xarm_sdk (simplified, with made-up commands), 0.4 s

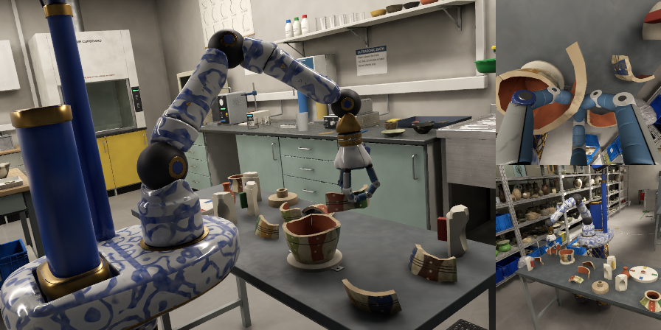R 501 -160 161, -2 -7 -100, -20 -98 7, 7, tips 0 -18 133, 6 5 130, -7 5 131. Base. Camera -279 -873 499, 53 82 -20, 82 -56 -13
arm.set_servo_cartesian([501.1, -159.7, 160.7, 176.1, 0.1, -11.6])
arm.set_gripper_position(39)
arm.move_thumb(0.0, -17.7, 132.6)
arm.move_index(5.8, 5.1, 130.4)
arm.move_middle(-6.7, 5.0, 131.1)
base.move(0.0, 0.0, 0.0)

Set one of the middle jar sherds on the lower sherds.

arm.set_servo_cartesian([443.6, -160.5, 158.6, 175.3, 1.3, 15.0])
arm.set_gripper_position(0)
arm.move_thumb(0.0, -4.8, 123.6)
arm.move_index(5.9, -5.0, 127.5)
arm.move_middle(-3.7, -6.0, 125.1)
base.move(0.0, -0.1, 0.0)
